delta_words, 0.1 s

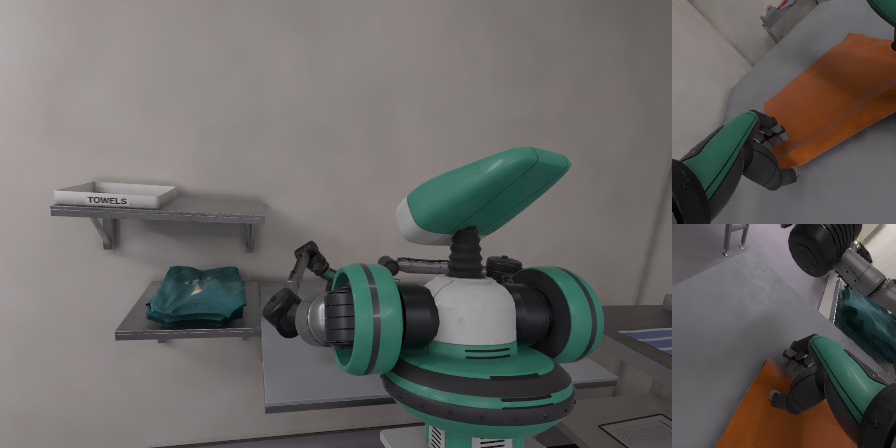R 101 505 971, 11 99 1, -97 11 -23, 44, tips 15 17 124, 21 76 126, 4 76 126, -13 77 122, -28 79 109. L 57 504 1182, 11 99 3, -97 12 -22, 44, tips 15 -18 124, 21 -76 125, 4 -76 125, -13 -77 122, -27 -79 109. Base. Camera 1354, 2 19 98, 100 -9 0

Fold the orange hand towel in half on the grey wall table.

R right 1 down 4 near 1 tipaway 0 open 1t500500500i500500500m500500500r500500500l500500500 L right 1 down 4 close 1t500500500m500500500r500501500l500500500 B500500500
